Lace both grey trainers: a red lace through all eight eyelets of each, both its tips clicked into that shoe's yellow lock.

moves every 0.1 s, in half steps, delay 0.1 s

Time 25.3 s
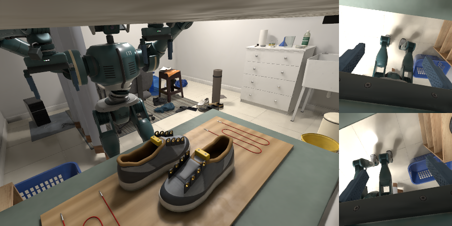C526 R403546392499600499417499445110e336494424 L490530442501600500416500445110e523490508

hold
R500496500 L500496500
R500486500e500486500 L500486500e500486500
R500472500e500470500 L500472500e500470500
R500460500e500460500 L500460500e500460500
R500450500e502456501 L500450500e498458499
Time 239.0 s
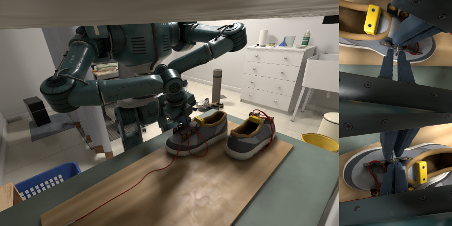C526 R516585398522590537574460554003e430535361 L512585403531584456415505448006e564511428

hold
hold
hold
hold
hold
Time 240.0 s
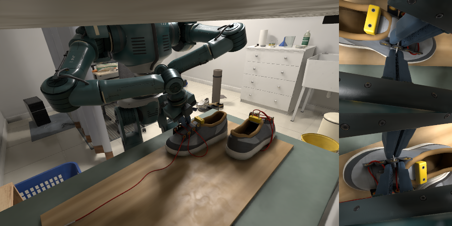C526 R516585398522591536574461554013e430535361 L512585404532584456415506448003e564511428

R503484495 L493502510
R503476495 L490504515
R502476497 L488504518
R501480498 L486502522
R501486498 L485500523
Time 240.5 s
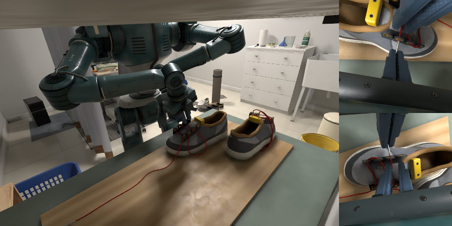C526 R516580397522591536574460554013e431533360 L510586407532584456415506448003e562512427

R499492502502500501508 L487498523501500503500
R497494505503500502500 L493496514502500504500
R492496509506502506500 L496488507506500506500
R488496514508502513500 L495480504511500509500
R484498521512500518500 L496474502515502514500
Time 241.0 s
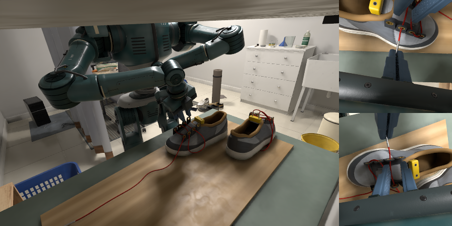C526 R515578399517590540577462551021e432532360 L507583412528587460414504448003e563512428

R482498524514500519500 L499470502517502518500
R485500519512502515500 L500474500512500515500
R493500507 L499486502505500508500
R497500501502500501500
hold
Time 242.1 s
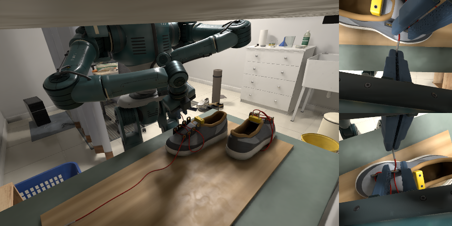C526 R512578403509588547581466548021e433532360 L507579412519593468414500449003e569508432

R498510518
R495508518
R494504513
hold
hold
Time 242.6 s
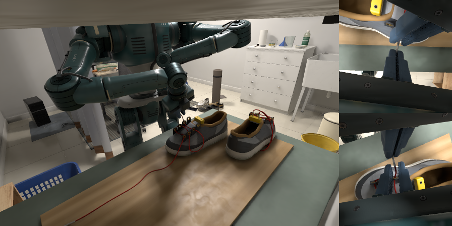C526 R511580406509587548581466548013e433534361 L507579412519593468414500449003e569508432

R500500500500500500488
hold
hold
hold
hold
hold
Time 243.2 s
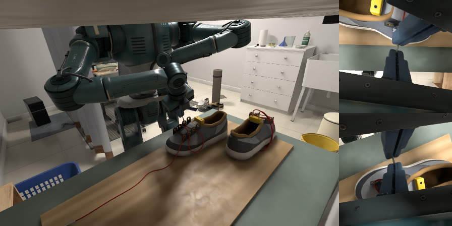C526 R511580406509587548581466548003e433534361 L507579412519593468414500450003e569508432

L500500500500500500510
hold
hold
hold
R501500498 L498500503
R504500493 L493500510
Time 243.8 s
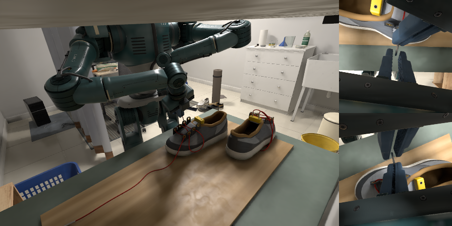C526 R511580406509587548581466548003e433534361 L507579412519593468414500450013e569508432

R501500491 L492498516
R490498489 L493496517
R478496486 L499494516
R470496483 L508494513502500501500
R463496480 L517494511503500502500
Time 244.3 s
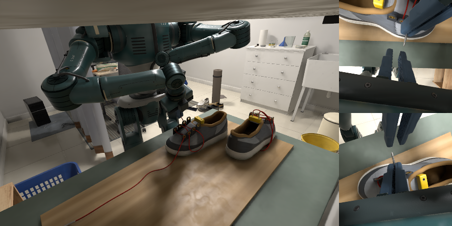C526 R508579403509587548581466548003e429533360 L506578416519593468414500449013e569508432

R456494476500498500500 L520494513504500505500
R454492475498490496500 L522492514505500508500
R453492477494476491500 L523492515506502509500
R453494477491460485500 L526490512507498514500
R453494477487446480500 L529484507509492520500
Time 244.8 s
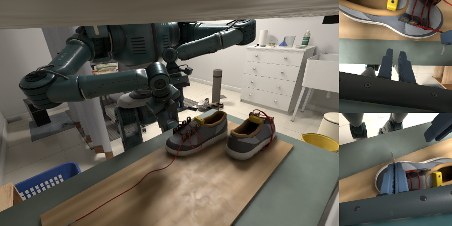C526 R497578398507588547575464555003e418530360 L512576419513595471413497450013e577506439

R452494478486432477500 L532478502511484527500
R450494477486422474500 L533476497514476530500
R452494478488418475500 L533478490516466527500
R452494478488416478500 L533482483520458520500
R450494477490418479500e470478502 L533484476522450517500
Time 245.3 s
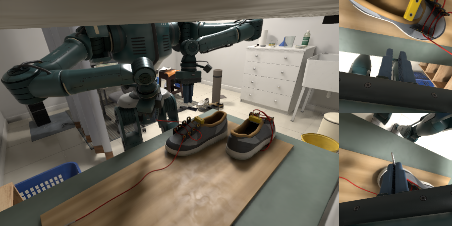C526 R482575391498593536508464593003e408526360 L521570419493599485430484430013e593505460

R450492477492426483500 L536486471523440515500
R454492479494438487500 L538486467526430512500
R456496483495456492500 L539486466527424510500
R464496486498472496500 L535488465527420506500
R473496490501486498500 L530490469528418501500
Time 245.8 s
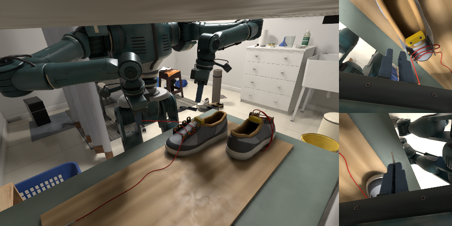C526 R469574386491596527451472583003e398522362 L531565410484599502488500401013e593505462

R487500494500472493500 L524492475523420498500
R502506501499436480500 L518496480520422494500
R512510508499414473500 L510498488520424491497e493484486
R518512512497410472500 L502500494519424489500
R523512515491414473500e515506495 L493504493517422485500
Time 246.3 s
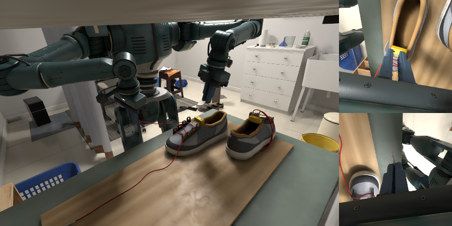C526 R468575385492597523417481553003e397522363 L536564405482598509554518418009e592503459

R527510518488420475500e519502493 L487508491519418482500
R531510518485428478500 L483510489520414477500
R536512521484436480500 L480510487519412474500
R537512524482444484500 L478512483516416472500
R540510526478454486500 L478514483514422471500
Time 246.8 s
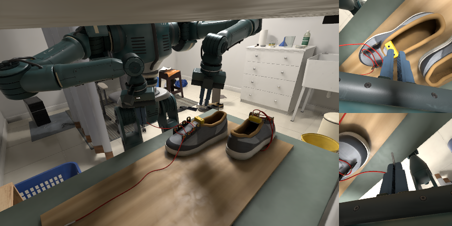C526 R477578391503600506403504478003e406525360 L531566402493598517599508494009e584499446

R543510526477464487500 L478514486511430472500
R543510526477476487500 L480514487508440477500
R550510530475484486500 L482514488505452482500
R561512538469492485500 L485516490503468485500
R571512544464496481500 L488516492501482491500
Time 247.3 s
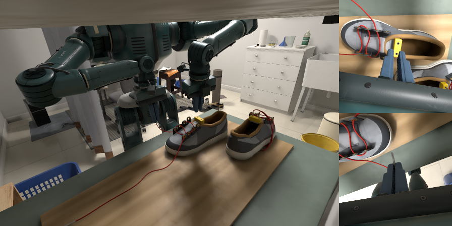C526 R488581397514598488412506452003e421530359 L526570398503597523588487546009e576498438

R581510551462498478500e642518528 L489514498
R579510547465500480500e645490535 L492516502e493502493
R567510539472500484500e625472536 L491516503
R550510526483498489500e586470530 L490516505500500500500
R533512512e546478518 L489518510
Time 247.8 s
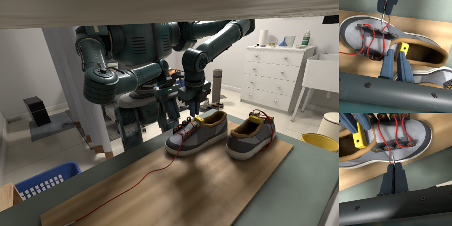C526 R509584410530585457414505449003e457531367 L523574398504597524583483553009e572499434

R517510504500500500500e518486505 L491516506
hold
R500502500
hold
R500500500
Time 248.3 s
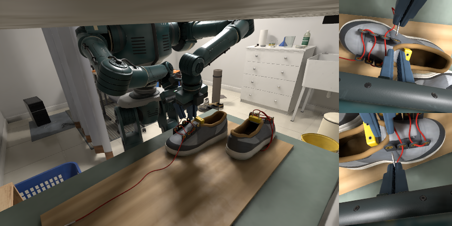C526 R514585411532583455415505448003e464528369 L521577399505597524583483553009e572500434

hold
hold
hold
R504494498 L498506503
R509490494502498501500e503478495 L497512508
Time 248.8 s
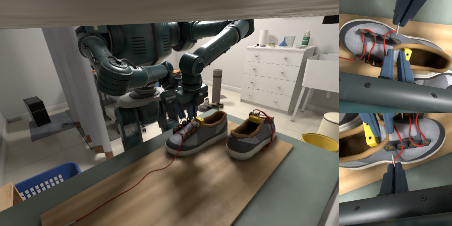C526 R514585411532583455415505448003e464528369 L522577399505597524583483553009e572500434

R510492488e502466489 L498516506
R512494482e500472493 L499514502
R513494480e495480492 L497512501
R512494482e494488494 L498508503
R508498488e496492495 L498504503
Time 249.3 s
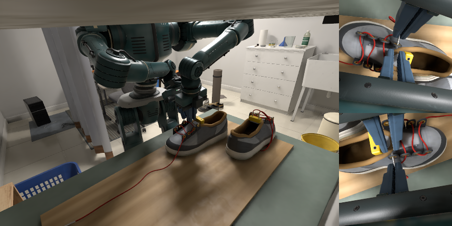C526 R517583407532584456415505447003e464522367 L521581400505597524583483553009e571502433

hold
hold
L500500500500500500491
hold
hold
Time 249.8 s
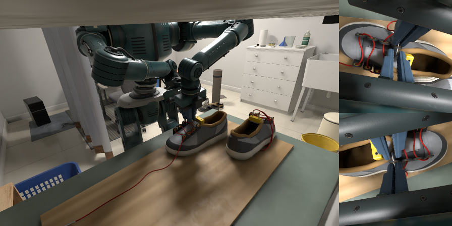C526 R518583406532584456415505447003e463521366 L521581400505597524583483553005e571502434

hold
hold
hold
hold
hold
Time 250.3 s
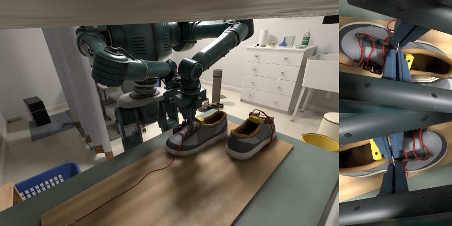C526 R518583406532584456415505447003e463521366 L521581401505597524583483553003e571502434

hold
R500500500500500500510
hold
hold
hold
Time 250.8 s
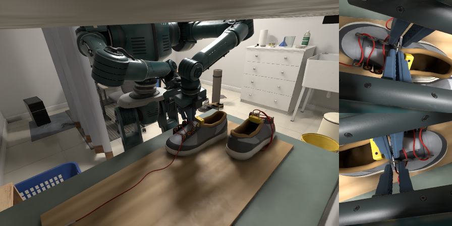C526 R518583406532584456415505447013e463521366 L521581400505597524583483553003e571502434

hold
R498490503 L503498495
R497480505 L509496487
R497478505 L511496483
R498480503 L512496482
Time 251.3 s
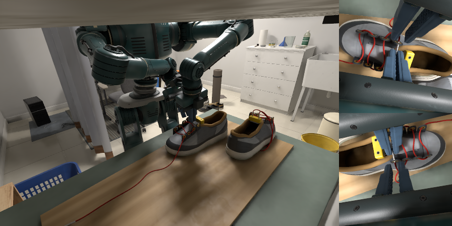C526 R517580407532584456415505447013e464519366 L522581398504597524583483553003e571502433

R499482502 L511496479
R500484500500500500508 L511496479
R501488498502502501500 L510494485503500499500
R503492495505502503500 L507492490506500499500
R507494490509500508500 L504490493514500497500
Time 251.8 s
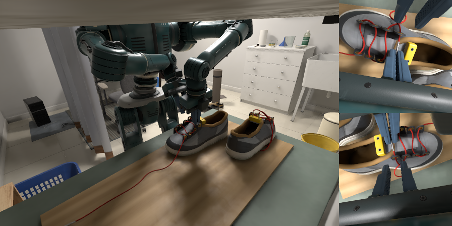C526 R517576407531585457415505448021e464517366 L525579394505597526583482553003e570503433

R510494485511500512500 L503488495519498496500
R514494483515502514500 L502486497525498495500
R515496481518502516500 L501486498529500493500
R510498485513500513500 L500490500522500495500
L500496500508500498500
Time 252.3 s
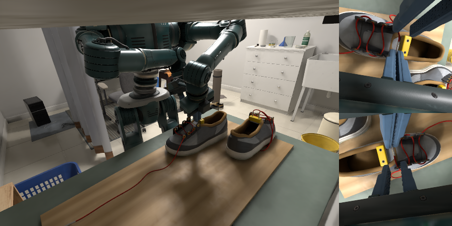C526 R520575402520593468414501450021e460515364 L525576393509588546581467548003e562504427

hold
hold
R500500500
hold
hold
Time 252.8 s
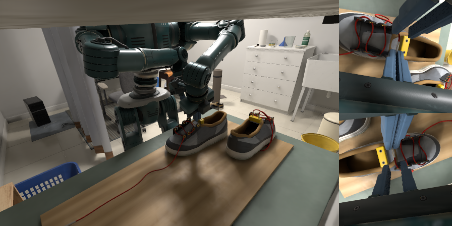C526 R520575402519593469414500449021e460515364 L525576393509588547581466547003e561505426

hold
hold
R504506491498502499492
R508510481
R508510481
